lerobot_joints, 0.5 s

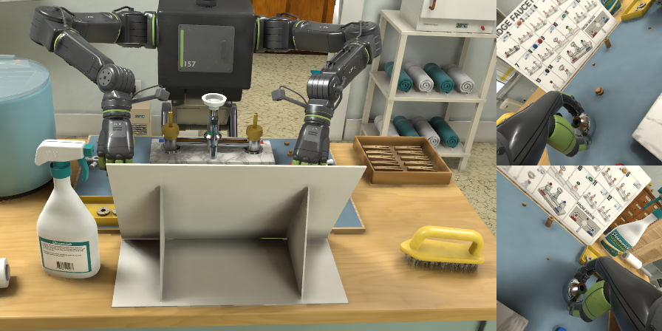R joints 109 37 -114 83 -101 53 -130, 628 -194 30, 0 0 -100, 100 6 0, 43, tips 15 17 124, 24 74 125, 6 74 125, -9 41 64, -21 39 57. L joints 107 40 -112 79 92 -47 22, 630 203 29, 1 0 -100, -94 34 -1, 42, tips 16 -17 124, 24 -75 125, 6 -75 125, -10 -40 64, -21 -39 57. Torso joints 280. Base. Camera 1774 -72 744, -86 11 -50, 9 99 7
{"right_j1.pos": 109.3, "right_j2.pos": 36.8, "right_j3.pos": -113.6, "right_j4.pos": 83.3, "right_j5.pos": -101.1, "right_j6.pos": 53.3, "right_j7.pos": -130.3, "right_grip.pos": 44, "right_thumb_x.pos": 14.9, "right_thumb_y.pos": 16.9, "right_thumb_z.pos": 124.3, "right_index_x.pos": 23.6, "right_index_y.pos": 74.4, "right_index_z.pos": 125.2, "right_middle_x.pos": 5.9, "right_middle_y.pos": 74.4, "right_middle_z.pos": 124.6, "right_ring_x.pos": -9.4, "right_ring_y.pos": 40.5, "right_ring_z.pos": 63.7, "right_little_x.pos": -21.2, "right_little_y.pos": 39.2, "right_little_z.pos": 57.0, "left_j1.pos": 107.3, "left_j2.pos": 39.9, "left_j3.pos": -111.6, "left_j4.pos": 79.3, "left_j5.pos": 91.6, "left_j6.pos": -47.0, "left_j7.pos": 22.1, "left_grip.pos": 44, "left_thumb_x.pos": 15.6, "left_thumb_y.pos": -17.3, "left_thumb_z.pos": 124.2, "left_index_x.pos": 24.0, "left_index_y.pos": -74.8, "left_index_z.pos": 125.0, "left_middle_x.pos": 5.9, "left_middle_y.pos": -74.6, "left_middle_z.pos": 124.7, "left_ring_x.pos": -9.7, "left_ring_y.pos": -40.0, "left_ring_z.pos": 63.6, "left_little_x.pos": -21.4, "left_little_y.pos": -39.4, "left_little_z.pos": 57.2, "t1.pos": 280.4, "forward.pos": 0.0, "left.pos": 0.0, "turn_left.pos": 0.0}

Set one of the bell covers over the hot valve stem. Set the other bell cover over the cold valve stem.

{"right_j1.pos": 113.8, "right_j2.pos": 36.8, "right_j3.pos": -110.9, "right_j4.pos": 82.2, "right_j5.pos": -95.7, "right_j6.pos": 58.2, "right_j7.pos": -135.3, "right_grip.pos": 28, "right_thumb_x.pos": 16.0, "right_thumb_y.pos": 40.9, "right_thumb_z.pos": 118.4, "right_index_x.pos": 22.7, "right_index_y.pos": 60.8, "right_index_z.pos": 122.3, "right_middle_x.pos": 6.1, "right_middle_y.pos": 60.8, "right_middle_z.pos": 121.0, "right_ring_x.pos": -10.1, "right_ring_y.pos": 40.5, "right_ring_z.pos": 59.2, "right_little_x.pos": -20.9, "right_little_y.pos": 39.9, "right_little_z.pos": 53.3, "left_j1.pos": 112.7, "left_j2.pos": 39.6, "left_j3.pos": -110.1, "left_j4.pos": 78.5, "left_j5.pos": 95.8, "left_j6.pos": -52.5, "left_j7.pos": 20.0, "left_grip.pos": 29, "left_thumb_x.pos": 16.2, "left_thumb_y.pos": -41.2, "left_thumb_z.pos": 119.4, "left_index_x.pos": 22.3, "left_index_y.pos": -61.1, "left_index_z.pos": 123.2, "left_middle_x.pos": 5.9, "left_middle_y.pos": -61.9, "left_middle_z.pos": 121.9, "left_ring_x.pos": -9.6, "left_ring_y.pos": -40.0, "left_ring_z.pos": 58.2, "left_little_x.pos": -20.9, "left_little_y.pos": -40.0, "left_little_z.pos": 53.4, "t1.pos": 280.4, "forward.pos": 0.0, "left.pos": 0.0, "turn_left.pos": 0.0}
